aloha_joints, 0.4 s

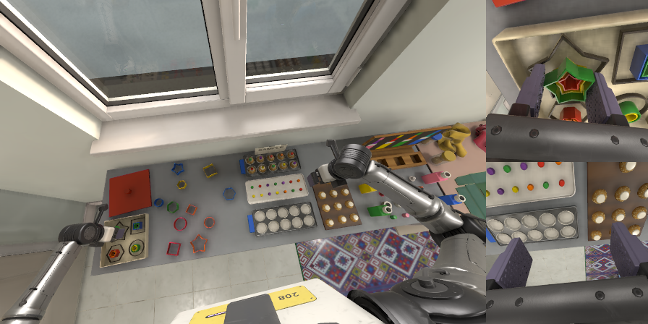R joints 1 60 -19 133 57 -98 46, 320 -340 236, 0 0 -100, 0 -100 0, 94. L joints -13 59 -16 86 58 -62 -13, 307 551 32, 0 0 -100, -32 -95 0, 49. Torso joints 495. Head -12 69. Camera 215 -11 839, 35 -7 -93, -20 -98 0
[-0.219, 1.036, -0.281, 1.507, 1.011, -1.077, -0.226, 0.53, 0.026, 1.049, -0.337, 2.315, 0.988, -1.717, 0.798, 1.00, 0.495, -0.202, 1.200]

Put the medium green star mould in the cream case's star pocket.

[-0.203, 1.016, -0.293, 1.479, 1.002, -1.070, -0.240, 0.69, 0.026, 1.049, -0.337, 2.315, 0.988, -1.717, 0.798, 1.00, 0.496, -0.204, 1.200]
